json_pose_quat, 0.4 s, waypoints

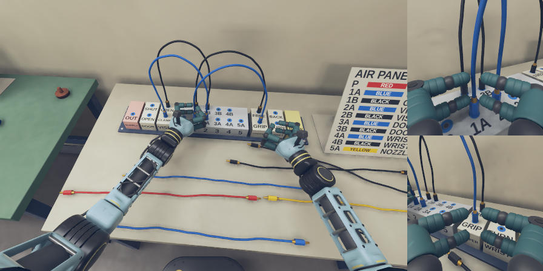R 551 -234 110, 94 35 -6, 35 -94 -1, 15, tips 19 -16 109, 19 16 109, -19 15 109, -19 -15 109. L 637 25 106, 87 -50 3, -50 -87 -3, 12, tips 19 14 109, 19 -14 109, -19 -14 109, -19 14 109. Base. Head 0 54. Camera 126 -1 643, 58 0 -81, 0 -100 0
{"right": {"position": [0.551, -0.234, 0.110], "rotation": [0.124, -0.716, -0.125, -0.675], "gripper": 0.015, "thumb": [0.019, -0.016, 0.109], "index": [0.019, 0.016, 0.109], "middle": [-0.019, 0.015, 0.109], "ring": [-0.019, -0.015, 0.109]}, "left": {"position": [0.637, 0.025, 0.106], "rotation": [0.176, 0.671, -0.190, 0.695], "gripper": 0.012, "thumb": [0.019, 0.014, 0.109], "index": [0.019, -0.014, 0.109], "middle": [-0.019, -0.014, 0.109], "ring": [-0.019, 0.014, 0.109]}, "base": [0.000, 0.000, 0.000], "head": [0.001, 0.949]}

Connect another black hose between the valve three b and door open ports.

{"right": {"thumb": [0.019, -0.015, 0.109], "middle": [-0.019, 0.016, 0.109]}, "left": {"position": [0.576, 0.060, 0.112], "rotation": [0.176, 0.670, -0.190, 0.696], "gripper": 0.016, "thumb": [0.019, 0.016, 0.109], "index": [0.019, -0.016, 0.109], "middle": [-0.019, -0.015, 0.109], "ring": [-0.019, 0.015, 0.109]}}
